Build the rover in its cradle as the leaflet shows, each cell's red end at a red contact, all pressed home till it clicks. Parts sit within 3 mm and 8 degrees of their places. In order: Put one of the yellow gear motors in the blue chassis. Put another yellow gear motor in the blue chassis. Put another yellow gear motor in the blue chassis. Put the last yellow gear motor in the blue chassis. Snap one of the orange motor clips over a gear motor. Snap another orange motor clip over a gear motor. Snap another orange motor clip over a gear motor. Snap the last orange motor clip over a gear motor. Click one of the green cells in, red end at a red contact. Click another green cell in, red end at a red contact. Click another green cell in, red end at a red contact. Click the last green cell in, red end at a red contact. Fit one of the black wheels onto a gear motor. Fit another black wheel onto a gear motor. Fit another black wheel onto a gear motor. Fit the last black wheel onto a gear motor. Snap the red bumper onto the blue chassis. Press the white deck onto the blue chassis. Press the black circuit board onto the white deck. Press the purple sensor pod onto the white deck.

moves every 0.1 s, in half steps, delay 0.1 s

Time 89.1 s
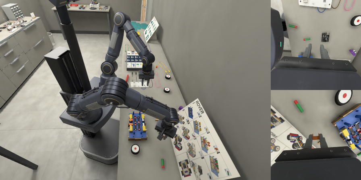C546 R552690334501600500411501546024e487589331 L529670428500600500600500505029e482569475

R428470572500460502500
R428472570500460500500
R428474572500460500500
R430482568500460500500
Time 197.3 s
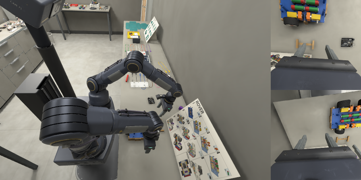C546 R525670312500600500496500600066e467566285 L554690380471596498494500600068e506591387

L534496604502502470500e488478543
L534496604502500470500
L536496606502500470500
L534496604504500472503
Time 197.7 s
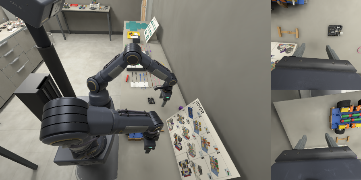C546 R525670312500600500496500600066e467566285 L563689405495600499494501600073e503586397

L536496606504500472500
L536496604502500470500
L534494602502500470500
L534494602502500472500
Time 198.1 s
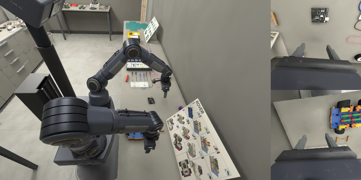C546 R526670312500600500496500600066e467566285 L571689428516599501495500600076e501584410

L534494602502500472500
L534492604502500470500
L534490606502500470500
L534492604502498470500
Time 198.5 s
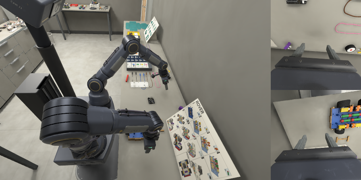C546 R525670312500600500496500600066e467566285 L578688450536593502495500600076e499585424

L536492606502498470500
L534492602502500470500
L534492602502500470500
L534492604502500470500
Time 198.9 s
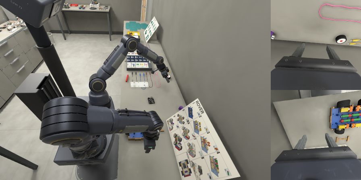C546 R525670312500600500496500600066e467566285 L586687472555584503494500600076e496591441

L534490604502500470500
L532492602502500470500
L532494602502500470500e488574569
L531504594502500472500
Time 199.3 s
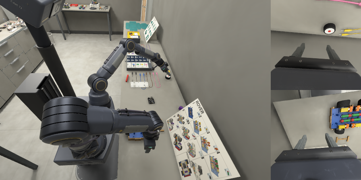C546 R525670312500600500496500600066e467566285 L593685492570572504494500600076e492603459

L526530572501500476500
L516554545501500480500
L505552516
L500534502
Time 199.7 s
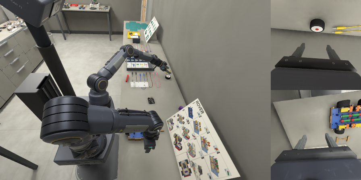C546 R526670312500600500496500600066e468566285 L598693509581558504494500600076e491621470

L500516496
hold
hold
hold
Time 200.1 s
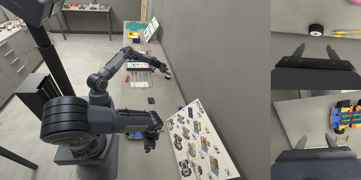C546 R525670312500600500496500600066e468566285 L599696509582557505494500600076e490626472

hold
hold
L498496496
hold
L498498496
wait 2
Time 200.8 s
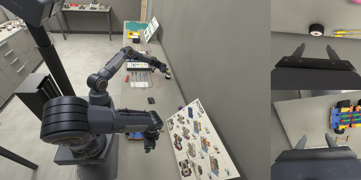C546 R525670312500600500496500600066e468566285 L599696509582558504494500600076e490625472

L498510498
L500526496
L504550496
L508560496
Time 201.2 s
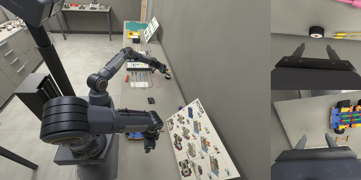C546 R525670312500600500496500600066e468566285 L599700508582558504495500600076e491628472

L508554498
L506534498
L502516498
hold
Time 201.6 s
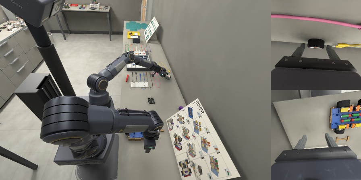C546 R526670312500600500496500600066e468566285 L601711508582558504495500600076e493637472

hold
L498498498500500498460
L498498498500500498460
L498498498500500500460
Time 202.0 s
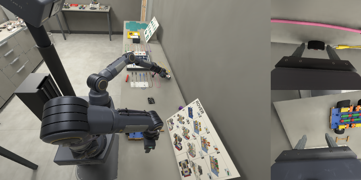C546 R525670312500600500496500600066e468566285 L601711508582557504495500600076e493639473

L498496498500500500460
L498496498502500500460
L498496500502500500490
L498496500500500500490
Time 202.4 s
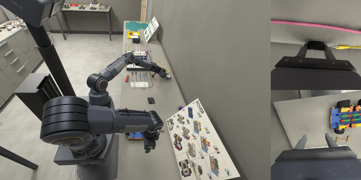C546 R525670312500600500496500600066e468566285 L601712508582557505495500600056e493639473

L498498498500500500490
hold
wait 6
L498496500
hold
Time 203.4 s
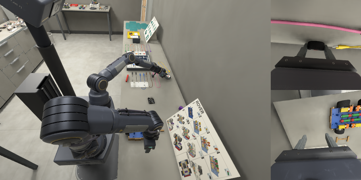C546 R525670312500600500496500600066e468566285 L601712508582557505495500600056e493639473

hold
hold
L498484498
L496468498
L496442494500500502500
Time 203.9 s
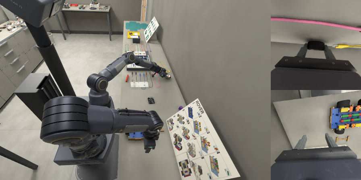C546 R526670312500600500496500600066e468566285 L601710508582557505494500600056e493638473

L493424484500500508500
L480428455499500518500
L464454426498500528500
L455478407498500534500
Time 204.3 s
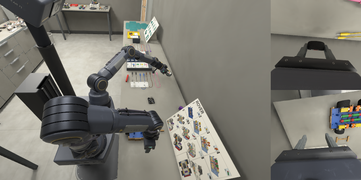C546 R525670312500600500496500600066e468566285 L598697502577564504494500600056e493622469

L452490399498500536500
L450498395498500536500
L448498397498500536500
L448498397498500536500
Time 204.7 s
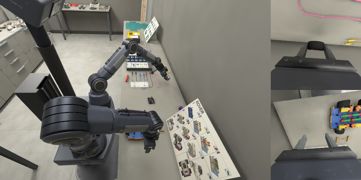C546 R525670312500600500496500600066e468566285 L588695481558581504494500600056e497602453

L450498399498500534500
L450498397498500534500e521462407
L448498395498500536500
L448496395498502536500
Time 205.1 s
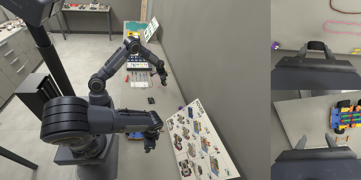C546 R525670312500600500496500600066e468565285 L578694461537593502494500600056e501591435

L446498393498502536500
L448498395498500536500
L448496395498500536500
L450494399498500534500
